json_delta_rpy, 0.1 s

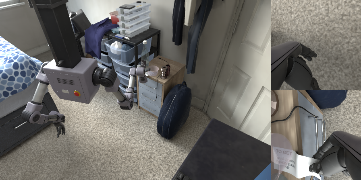R 575 -331 590, 88 28 -37, -27 -34 -90, 0, tips 15 38 125, 21 49 125, 5 47 125, -12 42 56, -27 39 52. L -66 324 268, -65 -13 -75, -72 -23 66, 96, tips 15 12 123, 26 -105 124, 5 -106 125, -16 -106 122, -40 -102 103. Base. Camera -755 -666 1579, 73 24 -64, 28 -96 -4

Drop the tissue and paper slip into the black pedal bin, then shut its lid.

{"right": {"position": {"x": 0.5, "y": -0.5, "z": 11.5}, "rotation": {"roll": -0.4, "pitch": 0.0, "yaw": -0.1}, "grip": 0.01, "little": {"little_x": -0.2, "little_y": 0.9, "little_z": -0.6}}}
